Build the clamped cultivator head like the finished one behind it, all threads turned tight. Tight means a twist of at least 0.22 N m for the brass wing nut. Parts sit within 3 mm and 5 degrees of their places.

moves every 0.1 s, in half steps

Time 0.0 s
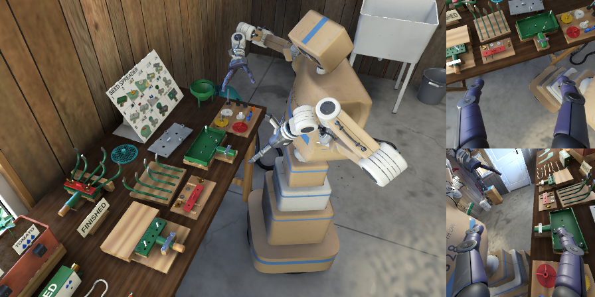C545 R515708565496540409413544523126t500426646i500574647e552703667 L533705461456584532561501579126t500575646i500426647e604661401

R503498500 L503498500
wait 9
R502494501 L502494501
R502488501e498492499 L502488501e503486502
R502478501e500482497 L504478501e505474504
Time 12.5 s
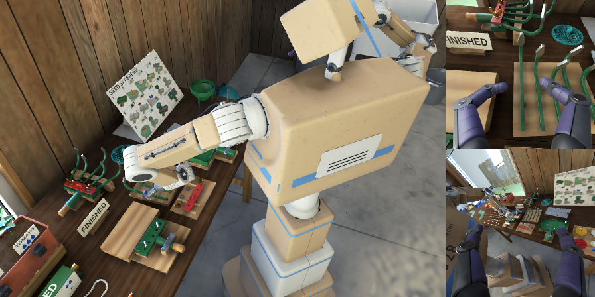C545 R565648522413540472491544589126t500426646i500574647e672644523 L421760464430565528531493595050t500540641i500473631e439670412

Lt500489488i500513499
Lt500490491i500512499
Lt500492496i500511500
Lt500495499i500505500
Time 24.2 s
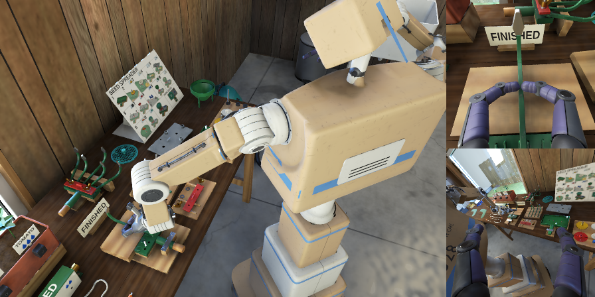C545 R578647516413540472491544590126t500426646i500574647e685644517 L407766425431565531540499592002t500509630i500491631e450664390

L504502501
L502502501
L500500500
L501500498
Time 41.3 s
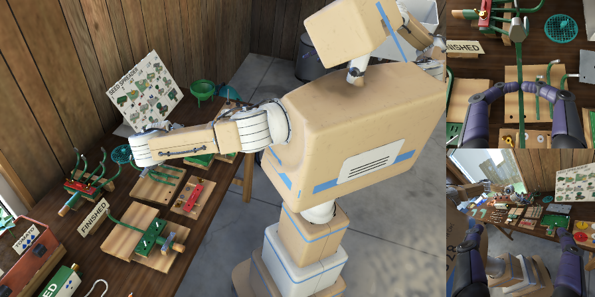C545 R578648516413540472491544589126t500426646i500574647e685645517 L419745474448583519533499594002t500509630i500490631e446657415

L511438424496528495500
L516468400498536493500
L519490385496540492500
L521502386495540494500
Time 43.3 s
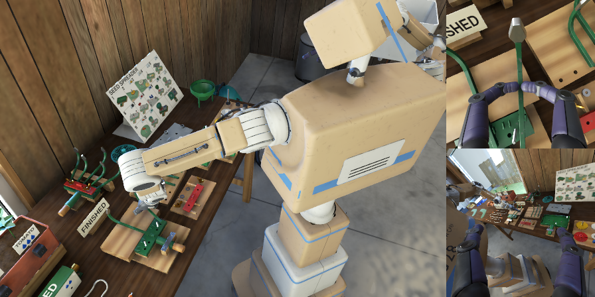C545 R578647516413540472491544590126t500426646i500574647e685645517 L421764443466587535571499570002t500509630i500490631e445652390

L494510508
L498506503
L500502503
L500500500
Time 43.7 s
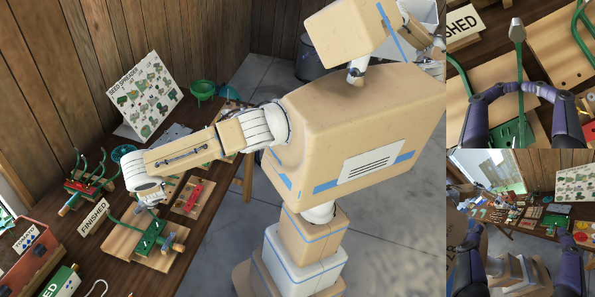C545 R578647516413540472491544590126t500426646i500574647e685645517 L420766444465587535571500570002t500509630i500490631e446655392

L501500498
L502502497
L502502497
L502502497
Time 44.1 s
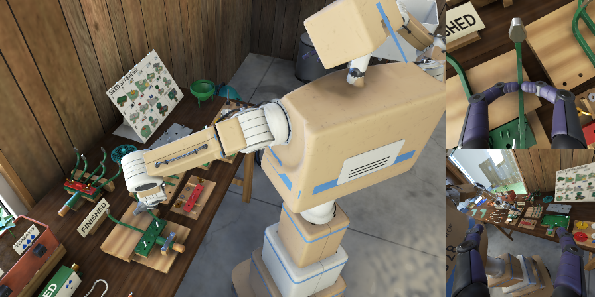C545 R578647516413540472491544590126t500426646i500574647e685645517 L420767444465587535571500570002t500509630i500490631e446656393

L504502498
L506502499
L503502500
L500500500
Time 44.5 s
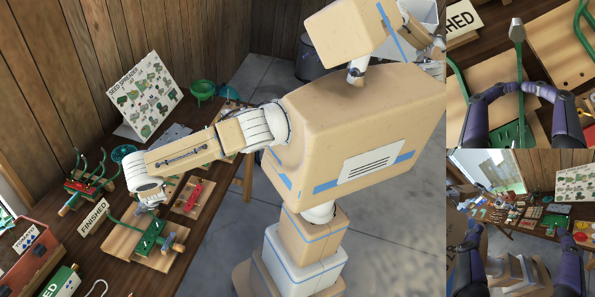C545 R578647516413540472491544590126t500426646i500574647e685645517 L420769444465587535571500570002t500509630i500490631e446657393

L500500500
L501502498
L502502497
hold
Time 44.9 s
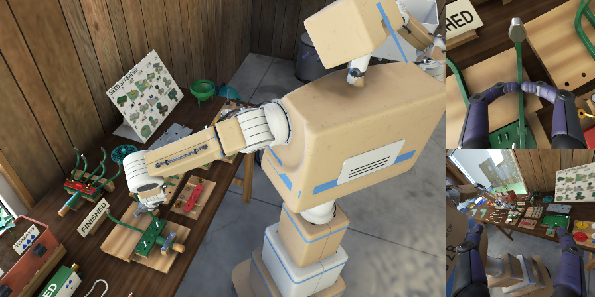C545 R578647516413540472491544590126t500426646i500574647e685645517 L420769444465587535571500571002t500509630i500490631e446657394

hold
Lt500488491i500521484
Lt500496498i500508496
Lt500501500i500499500
Lt500503500i500497500
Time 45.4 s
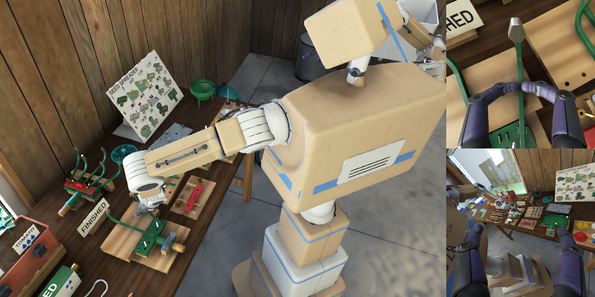C545 R578647516413540472491544590126t500426646i500574647e685645517 L420769444465587535571500571003t500510630i500490631e446657393

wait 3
Li500501500
Li500501500
hold
hold
L508470493
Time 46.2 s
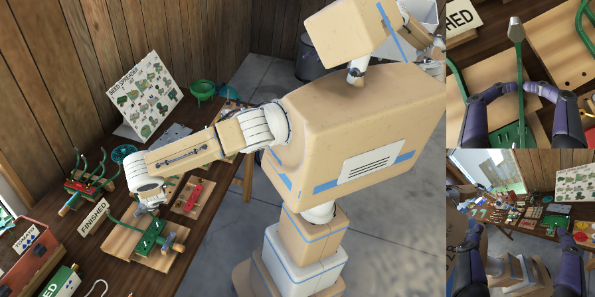C545 R578647516413540472491544590126t500426646i500574647e685645517 L420770444465587535571500570007t500512630i500488631e446657394

L514442488
L521418478
L526408477
L523400489
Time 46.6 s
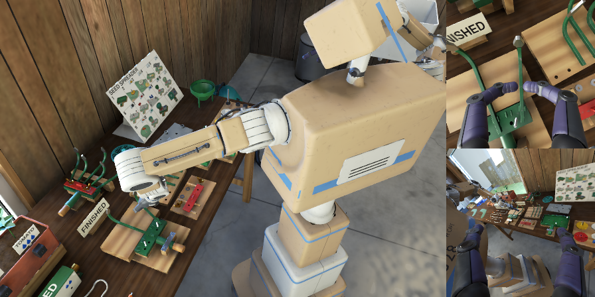C545 R578647516413540472491544590126t500426646i500574647e685645517 L424755441465587535571500571007t500512630i500488631e445646385

L518400513502498501500
L523426549502494501500
L537458581502490501500
L545484597500488503500
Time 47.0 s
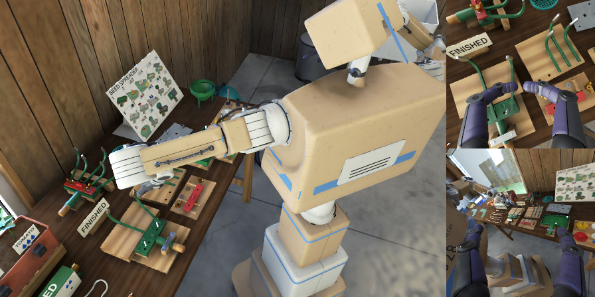C545 R578647516413540472491544590126t500426646i500574647e685645517 L429740449463586535568500573007t500512630i500488631e445641384

L547494601499488504500e488554598
L547496601499488504500
L548494604501486506500
L547496599501486506500
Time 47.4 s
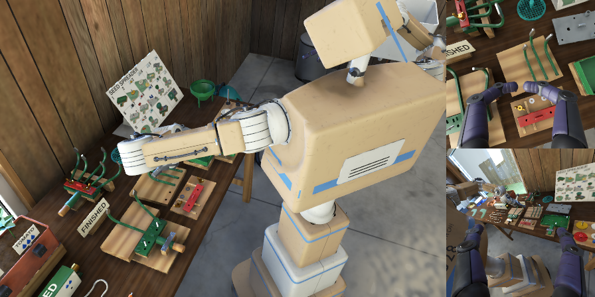C545 R578648516413540472491544590126t500426646i500574647e685644517 L438740471458585531561502579007t500512630i500488631e444651405

L544496592499488504500
L540498581500490503500
L533498564500492503500
L519498536
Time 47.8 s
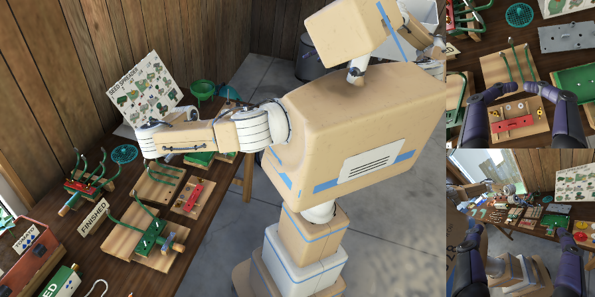C545 R578648516413540472491544589126t500426646i500574647e685644517 L446739488453584529556502583007t500512630i500488631e450659426

L509498509499498502500
hold
hold
hold
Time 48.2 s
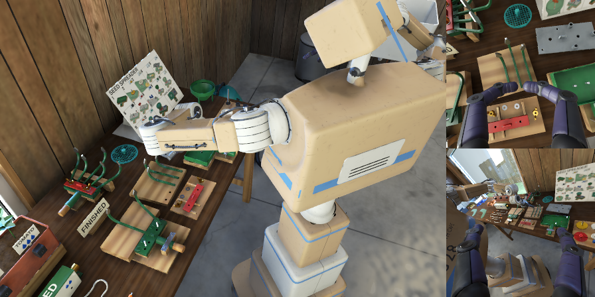C545 R578647516413540472491544590126t500426646i500574647e685644517 L447739490453584528555503584007t500512630i500488631e451659429

L500498497
B502499502
B507495507
B516489514
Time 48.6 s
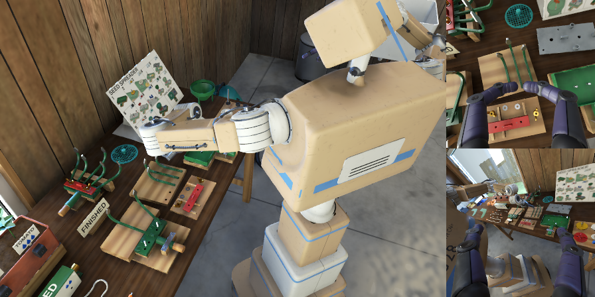C545 R577647518413540471490544590126t500426646i500574647e685644519 L447740490452584527554503584007t500512630i500488631e451659429

B524484522
B532480529
B537477534
B541474537
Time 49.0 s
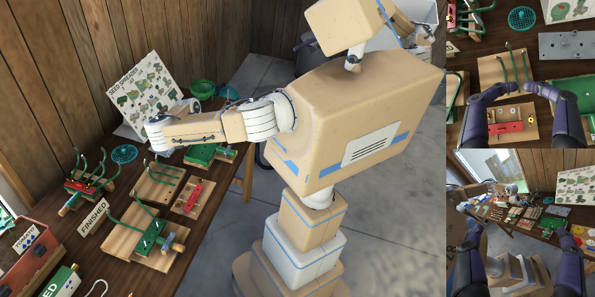C545 R572648534416540463483544588126t500426646i500574647e679645541 L444740495450584523546503589007t500512630i500488631e454659434

B541473538
B543472539
B541474537
B536477532
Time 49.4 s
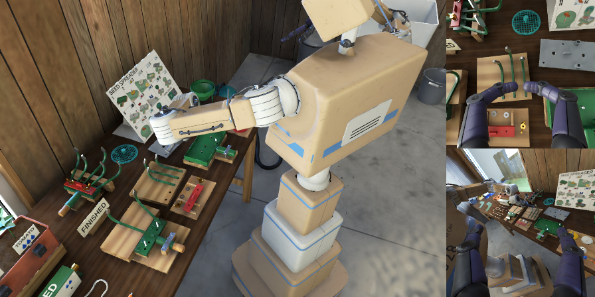C545 R564648553420540455473544586126t500426646i500574647e670644571 L441740500448584517537503593007t500512630i500488631e457659439

B530481527
B523485521
B515490514
B507495507
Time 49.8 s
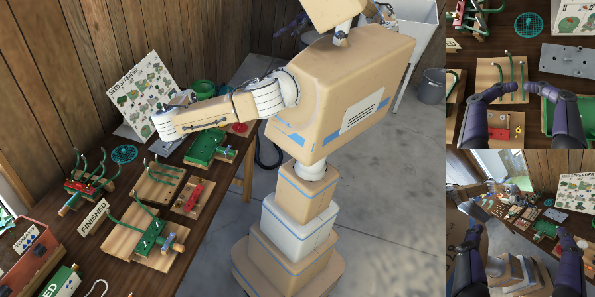C545 R559648561423540450468544584126t500426646i500574647e663644588 L439740502447584515531503595007t500512630i500488631e458659443

hold
hold
hold
hold
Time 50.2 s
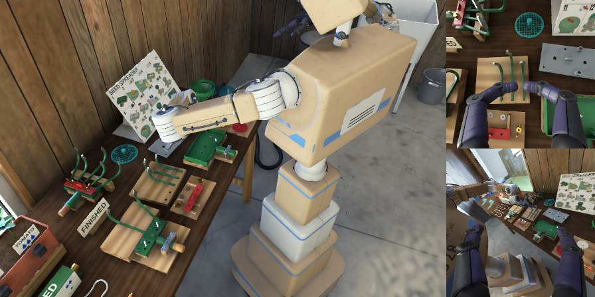C545 R559647560423540450468544584126t500426646i500574647e663644589 L439740501447584515531503595007t500512630i500488631e459659443

hold
hold
hold
hold
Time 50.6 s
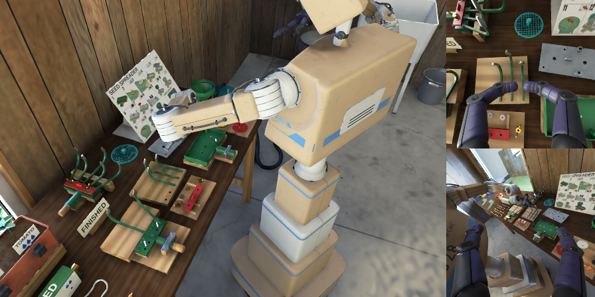C545 R559648561423540450468544584126t500426646i500574647e662644589 L439740501447584515531503595007t500512630i500488631e459659443

hold
hold
L497524500499500494500
L494552501497500490500
L493572502495500486500
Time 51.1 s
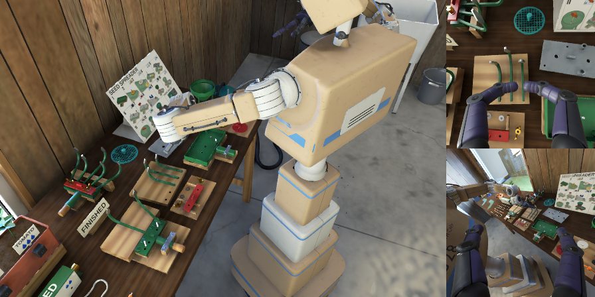C545 R559648561423540450469544584126t500426646i500574647e662644589 L439745502450586513531504595007t500512630i500488631e459661444

L493572502496500485500
L494562501497500488500
L494546501497500490500
L498526499
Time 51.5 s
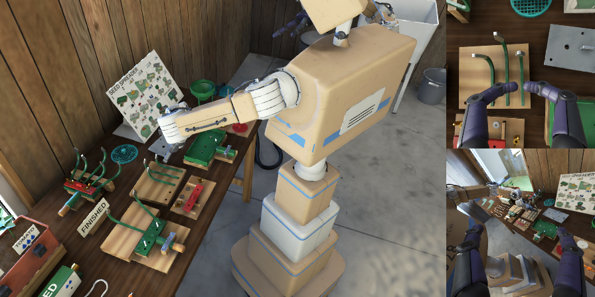C545 R559648561423540450469544584126t500426646i500574647e662644589 L437759502458590510531504595007t500512630i500488631e462665447

hold
hold
L501496498
L500500500
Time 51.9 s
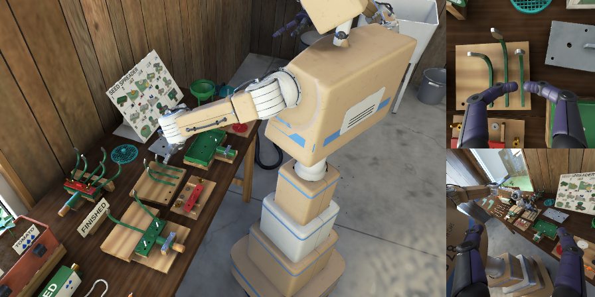C545 R559647561423540450468544584126t500426646i500574647e662644589 L437760502459590510531504595007t500512630i500488631e462666448

L494512501
L489528502
L485540504
L485546504503502500500
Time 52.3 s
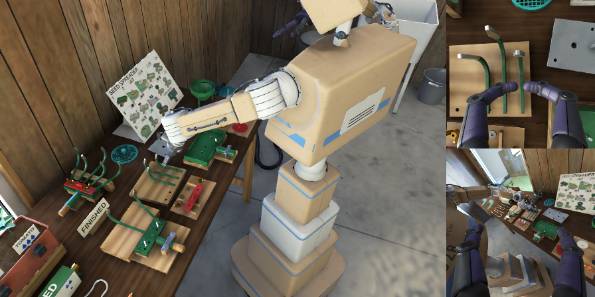C545 R559648561423540450469544584126t500426646i500574647e662644589 L435765503459591510531504595007t500512630i500488631e464668450

L487542501
L492534501
L494524501
L497516500
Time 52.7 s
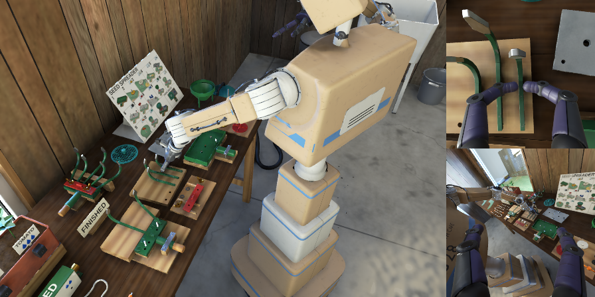C545 R559648561423540450469544584126t500426646i500574647e662644589 L432774504459591511532503595007t500512630i500488631e467672454

L500506500
hold
hold
L502498497t500495500i500505500
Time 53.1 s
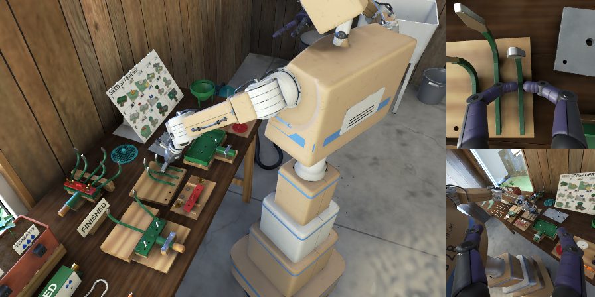C545 R559648561423540450468544584126t500426646i500574647e662644589 L432775504459591511532503595007t500512630i500489631e468673454

L502500497499500502500
Li500505500
Lt500498498i500506497
Li500506496
hold
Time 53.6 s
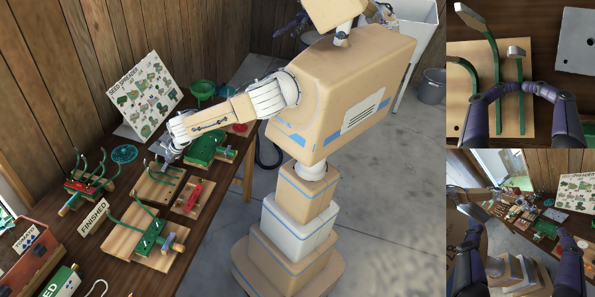C545 R559648561423540450468544584126t500426646i500574647e662644589 L432775504458590511532504595002t500510630i500491631e468673455

L502498497504500498500
L502496497507500498500
L501492496
L500490497
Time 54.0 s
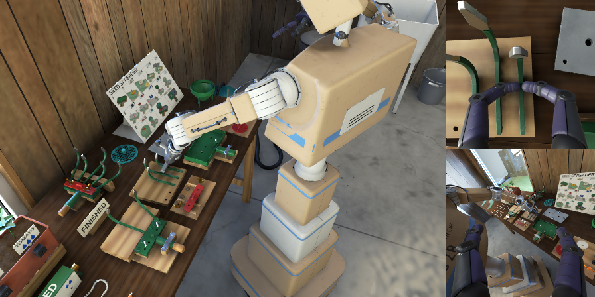C545 R559647561423540450468544584126t500426646i500574647e662644589 L432775504459590513532501595002t500510630i500491631e467673453

L501486498t500496498i500506497
L501482498t500495497i500507496
L501478498
L501474498t500494497i500509495
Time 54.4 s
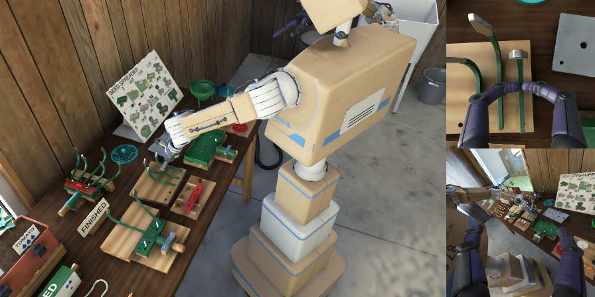C545 R559648561423540450468544584126t500426646i500574647e662644589 L432772504459590513532501595002t500510630i500491631e466671451

L501472498t500494496
L501472498t500493496i500510494
L501480498i500511493
Lt500492495i500512493
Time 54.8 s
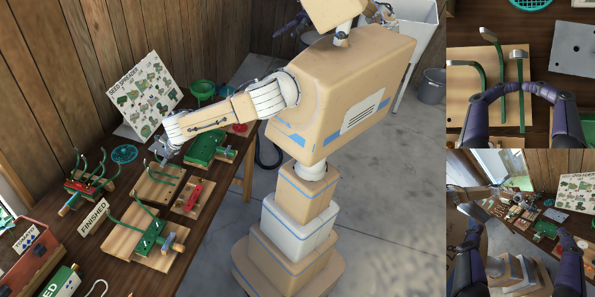C545 R559648561423540450468544584126t500426646i500574647e662644589 L432767504459590513532500595002t500510630i500491631e464669450

Li500513492
L501496498t500491494i500514491
L501492498
L501468498t500490493i500515490
L501438498
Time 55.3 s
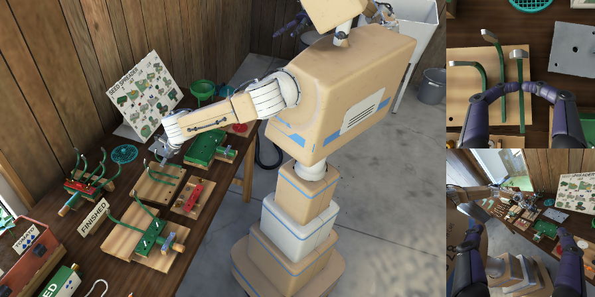C545 R559648561423540450468544584126t500426646i500574647e662644589 L432765504459590513532501595002t500510630i500491631e463668449

L501412496t500489492i500517489
L500398493
L497400473501502498500t500488492i500518488
L494410446500504497500
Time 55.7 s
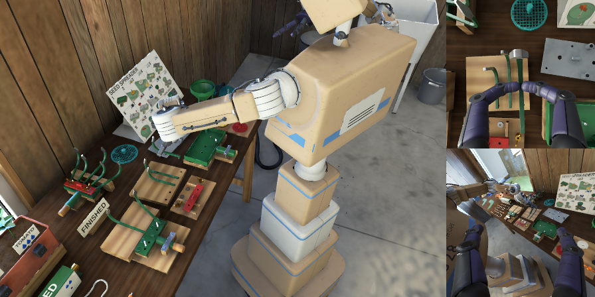C545 R559648561423540450468544584126t500426646i500574647e662644589 L432746502459590514533500594002t500510630i500491631e458658442

L491442414500506497500t500487491i500519487
L487474392498508499500t500487490i500520486
L487494382498510499500
L487496379500512497500t500486490i500521485
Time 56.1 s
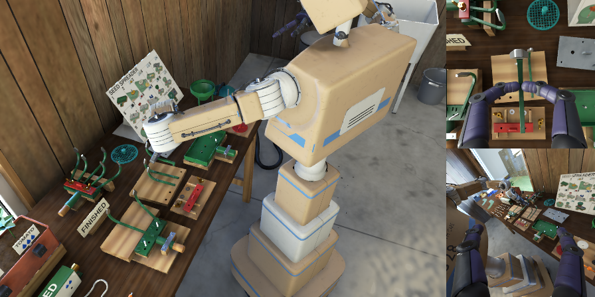C545 R559647561423540450468544584126t500426646i500574647e663644589 L430739482461591516538500593002t500510630i500491631e457650421

L488496385500510497500t500485489i500522484
L487496382500510497500
L488496385498510499500t500485488i500523482
L488496385500512500500
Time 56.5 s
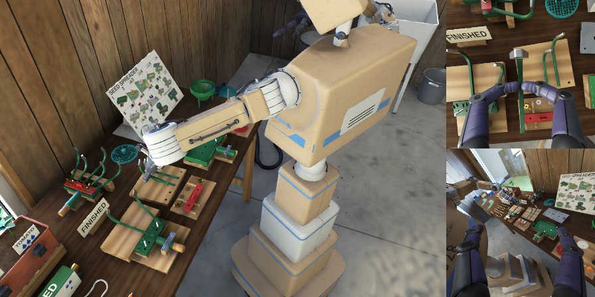C545 R559647561423540450468544584126t500426646i500574647e662644589 L427739458464591518545500589002t500509631i500491631e463641402

L486496383500510500500t500484487i500525481
L488500385501510498500
L491518394501510498500t500483487i500526480
L491538407500510500500
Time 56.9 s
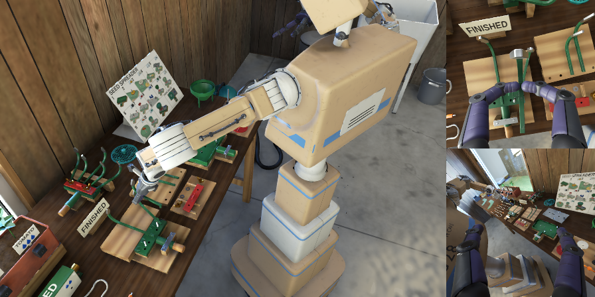C545 R559647560423540450468544584126t500426646i500574647e662644589 L424741435466592521551499586002t500509631i500491631e469633391

L496560440
L502572474500502500500
L504566498
L505550504
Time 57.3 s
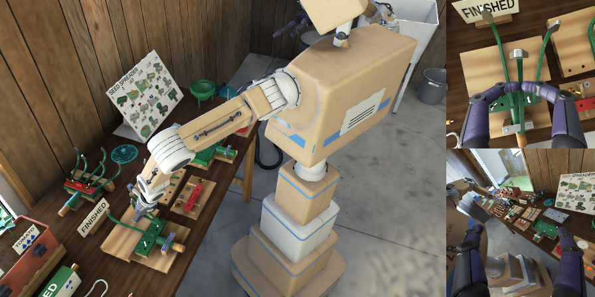C545 R558648561423540450469544584126t500426646i500574647e662645589 L423755427467592522554499584002t500509631i500491631e466640395

L506526502
L504506501
hold
hold
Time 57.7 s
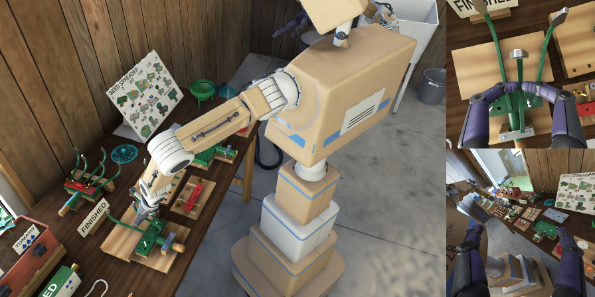C545 R559647561423540450469544584126t500426646i500574647e662644589 L423759427467592522554499584002t500509631i500491631e466643397

hold
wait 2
L503496502
hold
hold
